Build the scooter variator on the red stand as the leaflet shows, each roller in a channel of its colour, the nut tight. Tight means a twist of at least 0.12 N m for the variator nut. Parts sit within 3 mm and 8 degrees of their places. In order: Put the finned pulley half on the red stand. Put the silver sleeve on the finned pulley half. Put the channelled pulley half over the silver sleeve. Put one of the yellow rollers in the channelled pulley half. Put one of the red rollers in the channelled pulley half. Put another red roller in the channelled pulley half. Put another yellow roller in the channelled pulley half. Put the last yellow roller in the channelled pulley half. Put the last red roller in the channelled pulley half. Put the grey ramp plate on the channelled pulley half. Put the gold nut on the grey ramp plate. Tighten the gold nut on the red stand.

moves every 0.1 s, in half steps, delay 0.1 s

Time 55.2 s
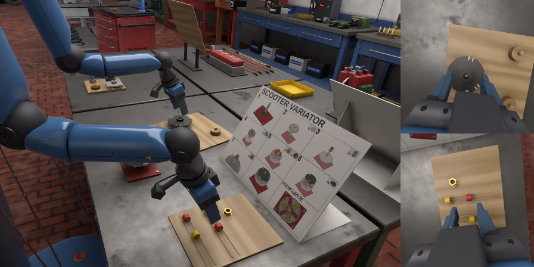C530 R514637387530594517546501411042e416573381 L486635538529594518555500416060e396571495

R503518500
hold
hold
R499500502
hold
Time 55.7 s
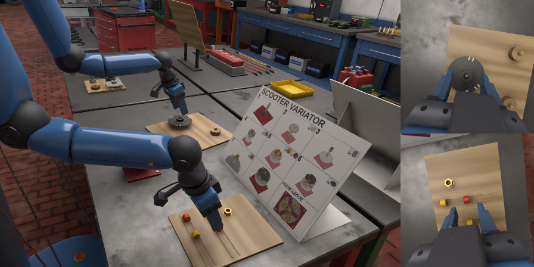C530 R515640387531594516546500411045e418573380 L486635538529594518555500416060e396571495

hold
R505514504500504500490
R511526506501508498486
R511528506501508498500
R509526504500504500483
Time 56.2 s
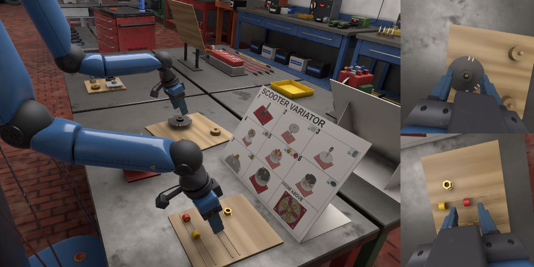C530 R517645388532593515541501409035e420573381 L486635538529594518555500416060e396571495

R509522504
R508516503
R503508502
hold
R500500500
